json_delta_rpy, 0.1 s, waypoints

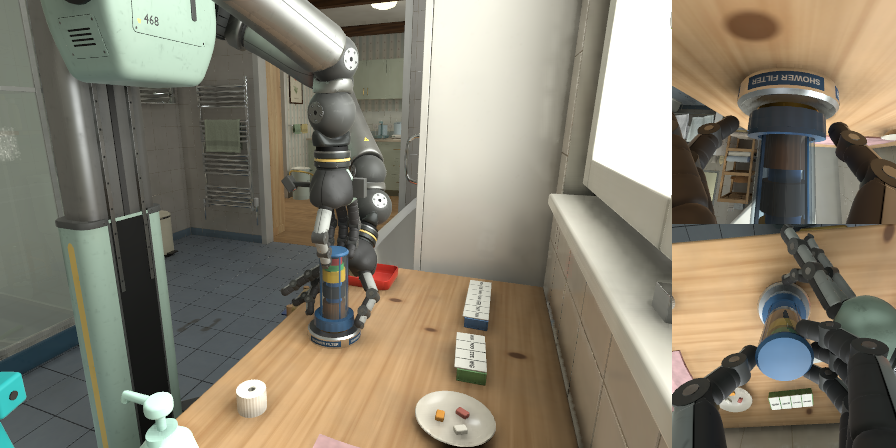R 518 -87 159, 0 0 -100, -1 100 0, 45, tips 0 -31 144, 23 20 146, 0 31 147, -23 22 146. L 517 -79 41, -8 -70 -71, 99 -12 1, 84, tips 0 52 145, 23 -100 131, 0 -50 147, -23 -103 129. Base. Camera 773 -702 385, -36 90 -25, 93 38 0

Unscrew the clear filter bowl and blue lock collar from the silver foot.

{"right": {"position": {"x": -2.0, "y": -1.0, "z": -8.0}, "rotation": {"roll": -0.2, "pitch": 0.0, "yaw": 0.0}, "grip": 0.24, "thumb": {"thumb_x": 0.0, "thumb_y": 30.9, "thumb_z": -11.5}, "index": {"index_x": 0.0, "index_y": -14.5, "index_z": -4.8}, "middle": {"middle_x": 0.0, "middle_y": -21.9, "middle_z": -5.0}, "ring": {"ring_x": 0.0, "ring_y": -17.1, "ring_z": -5.3}}, "left": {"position": {"x": 2.6, "y": -1.2, "z": 1.7}, "rotation": {"roll": 0.0, "pitch": 0.1, "yaw": -13.0}, "grip": 0.66, "thumb": {"thumb_x": 0.0, "thumb_y": -0.4, "thumb_z": 0.0}, "index": {"index_x": 0.0, "index_y": -2.9, "index_z": -2.9}, "middle": {"middle_x": 0.0, "middle_y": -0.2, "middle_z": 0.2}, "ring": {"ring_x": 0.0, "ring_y": 0.1, "ring_z": 0.1}}, "base": {"forward": -0.3, "left": -0.7, "turn_left": 0.0}}
